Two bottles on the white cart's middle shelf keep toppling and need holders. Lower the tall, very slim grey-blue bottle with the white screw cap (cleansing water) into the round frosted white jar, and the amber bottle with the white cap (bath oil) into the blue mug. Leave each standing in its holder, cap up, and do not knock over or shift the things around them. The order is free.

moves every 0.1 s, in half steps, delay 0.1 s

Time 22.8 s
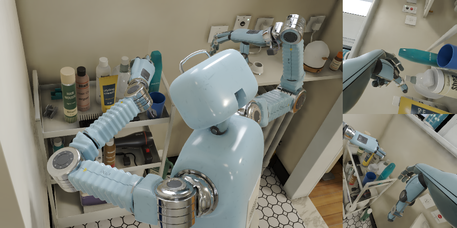C543 R575671508500600499419500558108t516523626i525655627m507655627r489656622l472656603e634693492 L496702506449570550462533414052t516445628i525377628m506377627r491437572l480439563e460698392

L520578424505506521500
L517580428505506521500
L515584431505504523500
L514590435505504523500e528560421
L513594443503502525500e536558424
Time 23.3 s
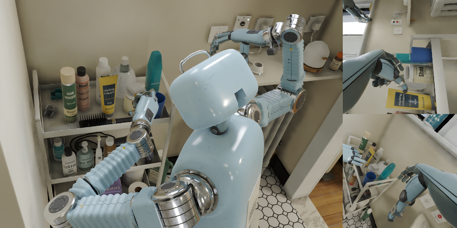C543 R575671508500600499419500558108t516523626i525655627m507655627r489656622l472656603e634693492 L500722485439555557451530418052t516445628i525377628m506377627r491437572l480439563e463718369

L510596451501498526500e549560430
L507600461501494526500e558558441
L504604470499492526500
L502606482497488526500
L499608494497484526500
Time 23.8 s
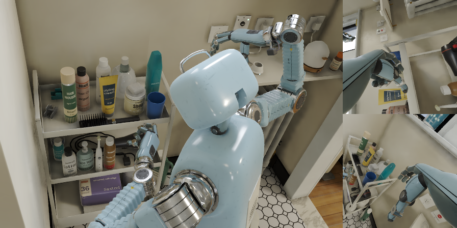C543 R575671508500600499419500558108t516523626i525655627m507655627r489656622l472656603e634693492 L502749473426538556447519417052t516445628i525377628m506377627r491437572l480439563e477734351

L498606504495482526500e572550507
L495600509493480525500e561540524
L492582513493482521500
L495564511494486515500
L495538505497492510500
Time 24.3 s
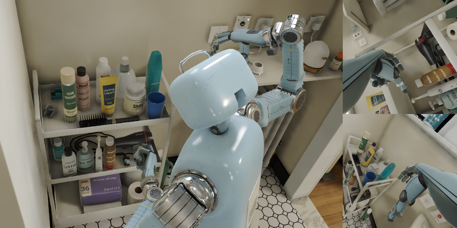C543 R575671508500600499419500558108t516523626i525655627m507655627r489656622l472656603e634693492 L500775473411520541459504409052t516445628i525377628m506377627r491437572l480439563e497747353

L498512502
hold
hold
L487498521500492498500
L474498543502482498500
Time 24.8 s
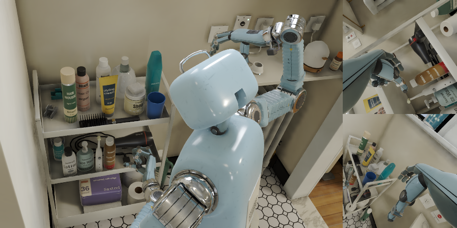C543 R575671508500600499419500558108t516523626i525655627m507655627r489656622l472656603e634693492 L499780474409517538462501408052t516445628i525377628m506377627r491437572l480439563e500748355

L464496562504474501500
L454496573504470501500
L452498573502470498500
L454502563500470498500e522480600
L460504547500472498500e508470592
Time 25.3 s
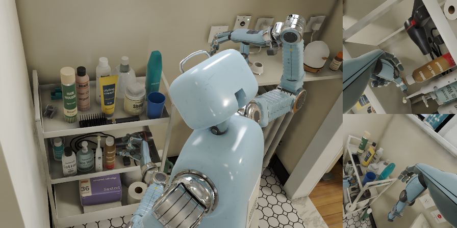C543 R575671508500600500419500558108t516523626i525655627m507655627r489656622l472656603e634693492 L488780490402516515485504401052t516445628i525377628m506377627r491437572l480439563e509749376

L463506536498476498500e506470577
L469510524498480498500e508470566
L472512517496482498500e509470558
L476512511496484498500e508476545
L481510506496488499500e508482533
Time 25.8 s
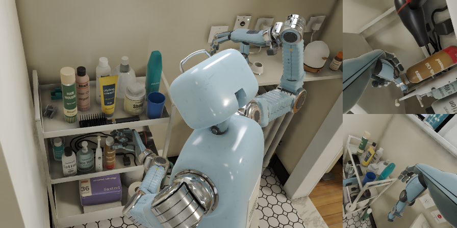C543 R575671508500600500419500558108t516523626i525655627m507655627r489656622l472656603e634693492 L478782498402517493508502400052t516445628i525377628m506377627r491437572l480439563e512741397

L490504501498494500500
hold
L500500500
hold
hold
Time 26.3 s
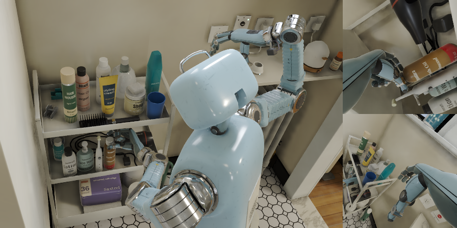C543 R575671508500600499419500558108t516523626i525655627m507655627r489656622l472656603e634693492 L476784498402517487514501401052t516445628i525377628m506377627r491437572l480439563e513739401

Lt500496500i500505500m500505501
hold
Lt500496499i500505500m500505500
Lt500497499i500505500m501505500
Lt500496500i500505500m501505500
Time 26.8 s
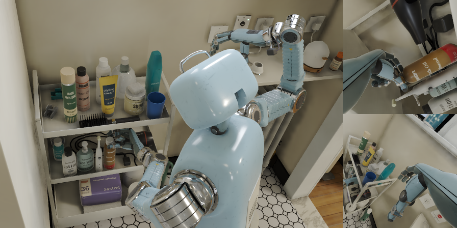C543 R575671508500600499419500558108t516523626i525655627m507655627r489656622l472656603e634693492 L476784498402517487513501401043t516442628i525382628m506382628r491437572l480439563e513739401

Lt500495500i500505500m500505500
Li500505500m500505500
Lt500497499i500505500m500505500
Lt500502500i500505500m500505500
Lt500501500i500500499m500501500
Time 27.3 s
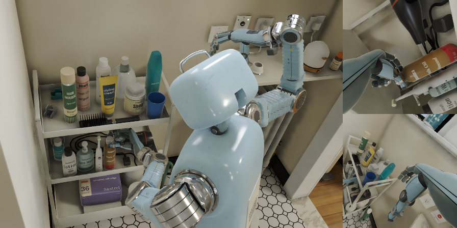C543 R575671508500600499419500558108t516523626i525655627m507655627r489656622l472656603e634693492 L476784498402517487513501401030t516437627i525389628m507390628r491437572l480439563e513739401

Lt500496500i500501499m500501499r500500498l500500499
Lt500491499i500503499m500503499r500501496l501500496
L500498498t500489498i499506499m500505498
L503490494500506500500t501491499r500500496l501500496
L505480489502510500500t501490499i499508499m499507498r500500496l501500497e462510467
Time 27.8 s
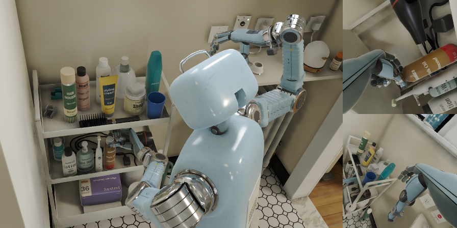C543 R575671508500600499419500558108t516523626i525655627m507655627r489656622l472656603e634693492 L476784498402517487513501401028t516435627i526390627m507391627r491437569l480439560e513739401

L508472485502514500500m499508498r499500496l500500497e449508459
L510468481502518502500r499500496l500500497e452510449
L511468477502518502500r499500496l500500497e458512446
L510472473502518502500
L510476471500516502500r500500496l500499497
